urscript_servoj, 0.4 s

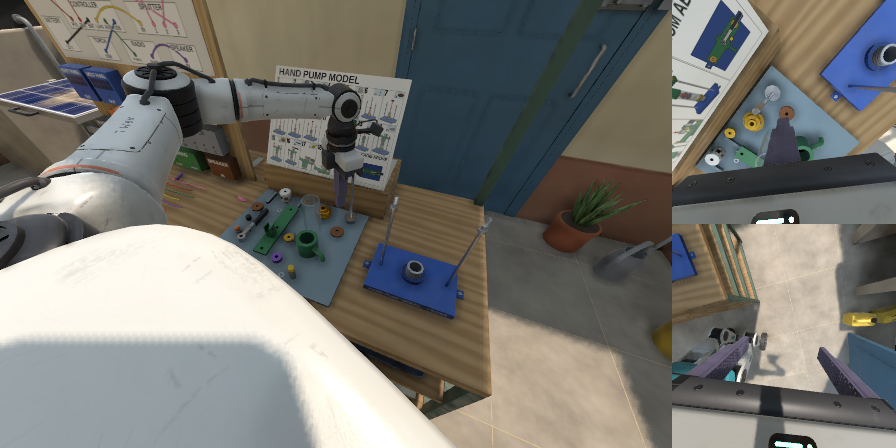R joints 145 74 -111 109 -64 115 -142, 337 -381 367, 0 0 -100, 0 -100 0, 128. L joints 98 61 -106 85 95 -82 4, 497 407 127, 0 0 -100, -33 -94 0, 0. Torso joints 365. Base. Head 45 46. Camera 128 57 555, 50 49 -71, 70 -71 0
servoj([2.5352, 1.2875, -1.9412, 1.9059, -1.1242, 2.0080, -2.4718]) # right
rq_move(0) # right
servoj([1.7169, 1.0623, -1.8524, 1.4777, 1.6547, -1.4295, 0.0630]) # left
rq_move(255) # left
set_torso([0.365])
set_base([0.000, 0.000, 0.0000])
set_head([0.7803, 0.7943])

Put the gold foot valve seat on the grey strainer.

servoj([1.7057, 1.0622, -1.8500, 1.4474, 1.6575, -1.4252, 0.0326]) # left
rq_move(175) # left
set_base([0.000, 0.000, -0.0002])
